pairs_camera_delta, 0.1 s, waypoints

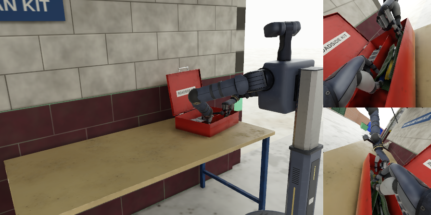R 506 56 2023, -22 97 -6, -82 -21 -53, 0, tips 15 41 125, 22 55 126, 7 45 63, -10 43 56, -22 42 51. L 359 125 1983, 9 81 58, -11 59 -80, 13, tips 14 -27 124, 16 -68 125, 7 -44 74, -10 -40 66, -21 -39 59. Base. Camera 697, -4 -97 -25

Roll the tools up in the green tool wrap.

R: position x=+0 y=+0 z=+0 grip=+1 thumb thumb_x=+2 thumb_y=+19 thumb_z=-7 index index_x=-3 index_y=-19 index_z=-8 middle middle_x=+0 middle_y=+0 middle_z=+0 ring ring_x=+0 ring_y=+0 ring_z=+0 little little_x=+0 little_y=+0 little_z=+0 | L: position x=-1 y=-3 z=+7 rotation rx=+4.0 ry=+2.7 rz=+0.5 grip=-1 thumb thumb_x=+0 thumb_y=-1 thumb_z=+0 index index_x=+0 index_y=+0 index_z=+0 middle middle_x=+0 middle_y=+0 middle_z=+0 ring ring_x=+0 ring_y=+0 ring_z=+0 little little_x=+1 little_y=+1 little_z=-1 | base forward=+0 left=+0 turn_left=+0.0
